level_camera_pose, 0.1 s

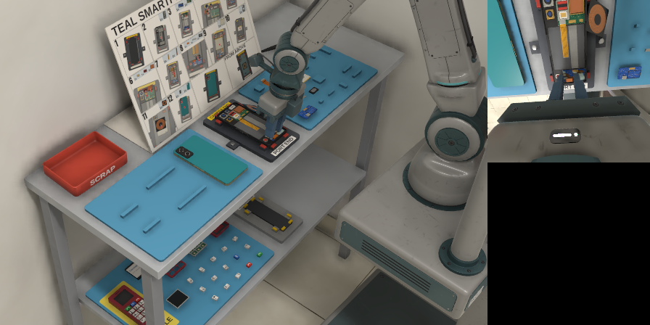R 107 1089 1258, -11 99 9, 62 0 78, 19. Base. Camera 1134, 3 69 72, 100 -4 0
R527772565489599509562500578019 B500500500

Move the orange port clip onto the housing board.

R527774564
